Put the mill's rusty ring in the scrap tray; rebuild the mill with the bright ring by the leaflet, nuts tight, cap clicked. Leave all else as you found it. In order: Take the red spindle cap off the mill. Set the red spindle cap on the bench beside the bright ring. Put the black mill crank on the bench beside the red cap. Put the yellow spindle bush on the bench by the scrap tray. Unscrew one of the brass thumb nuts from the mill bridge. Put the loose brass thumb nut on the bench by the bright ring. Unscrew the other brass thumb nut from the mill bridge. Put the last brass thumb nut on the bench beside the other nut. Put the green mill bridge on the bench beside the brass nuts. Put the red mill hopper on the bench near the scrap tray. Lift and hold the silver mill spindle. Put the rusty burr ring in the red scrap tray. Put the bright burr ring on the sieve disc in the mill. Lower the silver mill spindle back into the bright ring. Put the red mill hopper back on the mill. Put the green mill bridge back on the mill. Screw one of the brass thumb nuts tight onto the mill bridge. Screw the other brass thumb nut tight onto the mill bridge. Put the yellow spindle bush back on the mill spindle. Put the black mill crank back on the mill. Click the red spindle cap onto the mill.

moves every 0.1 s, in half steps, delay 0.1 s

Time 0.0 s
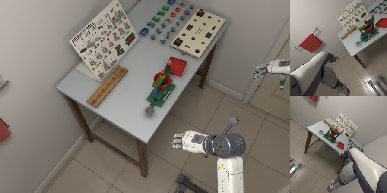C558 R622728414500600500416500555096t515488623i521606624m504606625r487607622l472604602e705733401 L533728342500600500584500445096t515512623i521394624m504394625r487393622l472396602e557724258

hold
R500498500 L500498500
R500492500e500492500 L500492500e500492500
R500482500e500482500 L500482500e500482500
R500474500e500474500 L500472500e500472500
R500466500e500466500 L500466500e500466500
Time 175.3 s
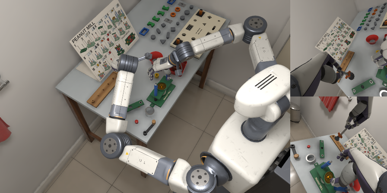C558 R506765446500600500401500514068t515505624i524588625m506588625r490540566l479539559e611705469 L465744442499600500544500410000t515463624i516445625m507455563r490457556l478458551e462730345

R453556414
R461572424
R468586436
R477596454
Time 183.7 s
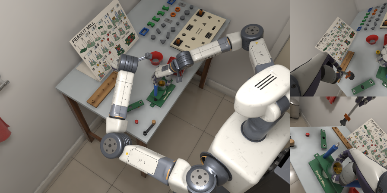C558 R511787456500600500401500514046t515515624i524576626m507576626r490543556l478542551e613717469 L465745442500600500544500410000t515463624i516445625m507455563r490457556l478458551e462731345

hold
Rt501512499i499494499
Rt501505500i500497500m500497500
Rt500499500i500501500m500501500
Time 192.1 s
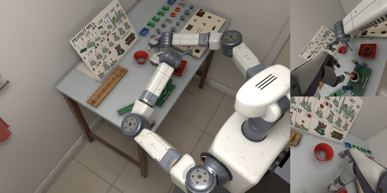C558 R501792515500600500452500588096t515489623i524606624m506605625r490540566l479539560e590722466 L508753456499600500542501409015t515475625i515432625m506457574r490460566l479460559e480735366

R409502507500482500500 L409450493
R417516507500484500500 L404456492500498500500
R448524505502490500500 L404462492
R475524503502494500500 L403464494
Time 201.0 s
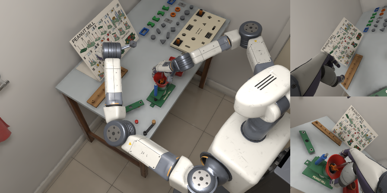C558 R511776456502600503416500555078t515501624i525595625m506592626r490543556l478542551e609713469 L449737452499600500544500410015t515475625i515432625m506457574r490460566l479460559e466721354

R500512500
R500512500
R500510500
hold
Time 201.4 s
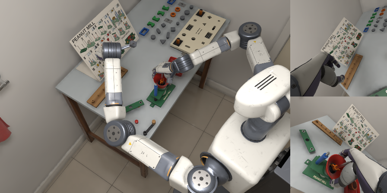C558 R511779456502600503416500555077t515501624i525595625m506592626r490543556l478542551e609714469 L449737452499600500544500410015t515475625i515432625m506457574r490460566l479460559e466721354

R500500500
hold
hold
hold
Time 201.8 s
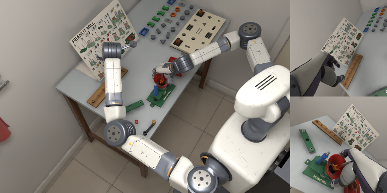C558 R511779456502600503416500555077t515501624i525595625m506592626r490543556l478542551e609714469 L449737452499600500544500410015t515475625i515432625m506457574r490460566l479460559e466721354

Rt503513500i498490501
hold
Rt502511500i499492501m500498499
R500500500t500504501i500497501m500499500
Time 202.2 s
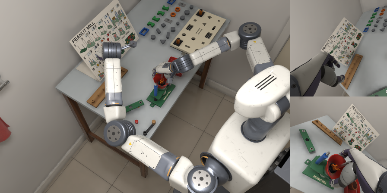C558 R511779456502600503416500555077t516502624i524596625m506592625r490543556l478542551e609714469 L449737452499600500544500410015t515475625i515432625m506457574r490460566l479460559e466721354

R500498500t499499500i501501500m500501500
Rt499497500i501503500m500503500
R500496500t499496500i500504500m500505500
R500476500t500488499i499509499m500513500r500499502l500499501
R498452500t500499501i499500501m501495500r500498511l501497509
R489436494500506500500t500513501i499486501m501489500
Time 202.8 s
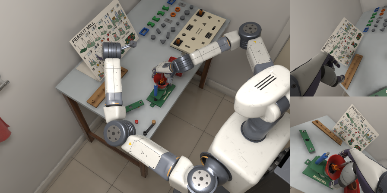C558 R512777456502600503416500555092t515494624i524603625m506599626r490542556l478542551e609714469 L449737452499600500544500410015t515475625i515432625m506457574r490460566l479460559e466721354

R477432485500514500500t500514501i500485501m500489500r500499507
R455448472500516500500t500509500i500490500m500488500e442472494 L500500500
R436470464498516502500t500508499i500490499m500489499e417482487
R427496458498518500500t500509499i500490499m500495499e408496483
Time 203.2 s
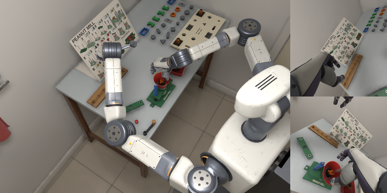C558 R507764453501600503421499561068t515505625i524589626m506586626r490540566l479539559e603708469 L449737452499600500544500410015t515475625i515432625m506457574r490460566l479460559e466721354

R427512458500518500500t500500499i500501500m500499500e403504476
R429524459500516502500t500504500i500499500m500495500r500500499l500500499e406510470
R432534461500516502500t500503500i500496500m500497500l501500500
R436540464500518502500i500497500m500499500
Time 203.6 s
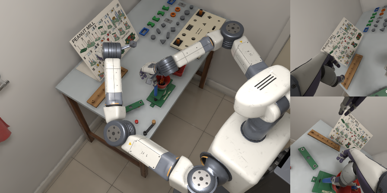C558 R492766445501600501429500570056t515511624i524584625m506579625r490540566l478539559e583708464 L449737452499600500544500410015t515475625i515432625m506457574r490460566l479460559e466721354

R440548463500518500500t500503500i500497500l500500501
R444554466500516500500t500504500m500498500l500501500
R447560469500516502500t500501500m499500500l500500501e437532458
R452566474500518502500m500501500l501500500
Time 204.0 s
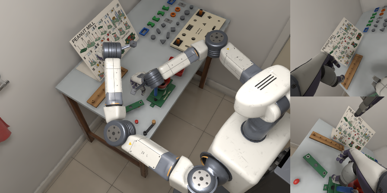C558 R479775437502600501438500579047t515516624i523579625m506577625r490540566l479539560e567715456 L449737452499600500544500410015t515475625i515432625m506457574r490460566l479460559e466721354

R458568477500518502500m500501500
R467574481500516502500
R477576485500516502500
R486564491500514502500r500500501e476536468
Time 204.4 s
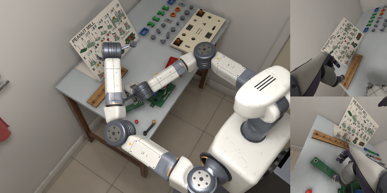C558 R470790432501600500449500586047t515516624i523578625m506578625r490540566l479539560e556723447 L449737452499600500544500410015t515475625i515432625m506457574r490460566l479460559e466721355

R493544496500510500500
R498526500
R500518500500502500500
R500510500
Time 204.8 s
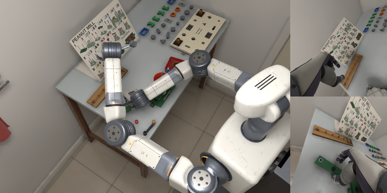C558 R468800431501600500455500589047t515516624i523578625m506578625r490540566l479539560e553729442 L449737452499600500544500410015t515475625i515432625m506457574r490460566l479460559e466721354

hold
hold
hold
R500510500
R502522500
